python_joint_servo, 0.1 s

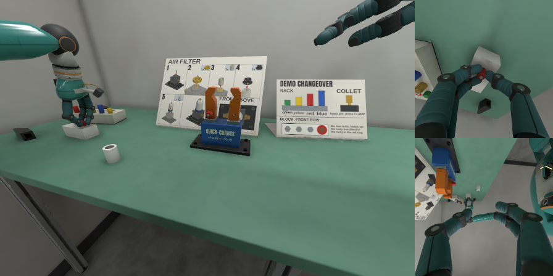R joints 74 28 -20 74 106 -100 -146, 472 5 264, -35 76 -55, -91 -42 0, 42, tips 0 -30 146, 12 29 147, -12 29 147. L joints 16 77 2 83 61 -97 29, 368 652 58, -2 26 -97, -84 -53 -12, 3, tips 0 10 144, 12 -11 146, -12 -10 146. Torso joints 480. Base. Head 30 26. Camera 188 46 216, 78 45 -43, 50 -87 0
right.servo_j([1.283, 0.484, -0.348, 1.288, 1.856, -1.748, -2.547])
right.gripper.move(0.042)
right.move_thumb(0.000, -0.030, 0.146)
right.move_index(0.012, 0.029, 0.147)
right.move_middle(-0.012, 0.029, 0.147)
left.servo_j([0.285, 1.337, 0.035, 1.452, 1.058, -1.701, 0.499])
left.gripper.move(0.003)
left.move_thumb(0.000, 0.010, 0.144)
left.move_index(0.012, -0.011, 0.146)
left.move_middle(-0.012, -0.010, 0.146)
torso.move(0.480)
base.move(0.000, 0.000, 0.000)
head.move(0.525, 0.449)

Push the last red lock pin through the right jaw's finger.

right.servo_j([1.283, 0.485, -0.347, 1.289, 1.857, -1.748, -2.546])
left.servo_j([0.289, 1.345, 0.039, 1.455, 1.064, -1.713, 0.499])
left.gripper.move(0.000)
left.move_thumb(0.000, -0.014, 0.130)
left.move_index(0.012, 0.009, 0.136)
left.move_middle(-0.012, 0.010, 0.136)
